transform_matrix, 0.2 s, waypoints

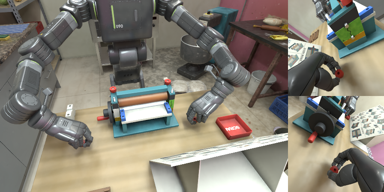R 584 -266 930, 0 1 -100, 20 98 1, 14, tips 26 34 123, 24 64 125, 5 62 124, -10 43 55, -22 42 50. L 583 186 931, 0 0 -100, -20 98 0, 12, tips 9 -35 123, 25 -65 126, 7 -60 124, -10 -42 57, -22 -42 52. Base. Camera 966 -115 1429, -75 17 -64, 23 97 -1
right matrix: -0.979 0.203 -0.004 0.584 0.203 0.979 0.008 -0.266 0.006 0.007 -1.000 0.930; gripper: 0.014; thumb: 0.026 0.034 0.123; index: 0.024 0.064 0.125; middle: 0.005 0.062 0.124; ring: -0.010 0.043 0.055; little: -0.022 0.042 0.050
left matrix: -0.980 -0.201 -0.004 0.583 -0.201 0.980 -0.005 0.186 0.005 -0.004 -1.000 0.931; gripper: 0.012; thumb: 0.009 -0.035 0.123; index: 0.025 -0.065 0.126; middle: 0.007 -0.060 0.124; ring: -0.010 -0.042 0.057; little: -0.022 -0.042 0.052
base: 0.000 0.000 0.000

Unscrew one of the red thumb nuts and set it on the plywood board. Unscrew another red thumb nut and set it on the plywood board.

right matrix: -0.981 0.194 -0.002 0.585 0.194 0.981 0.000 -0.268 0.002 0.000 -1.000 0.911; gripper: 0.000; thumb: 0.022 0.041 0.121; index: 0.023 0.060 0.124; middle: 0.005 0.057 0.122
left matrix: -0.987 -0.163 0.002 0.583 -0.163 0.987 0.000 0.188 -0.002 0.000 -1.000 0.913; gripper: 0.000; thumb: 0.011 -0.041 0.122; index: 0.024 -0.060 0.125; middle: 0.006 -0.058 0.124; ring: -0.010 -0.043 0.057; little: -0.021 -0.042 0.052
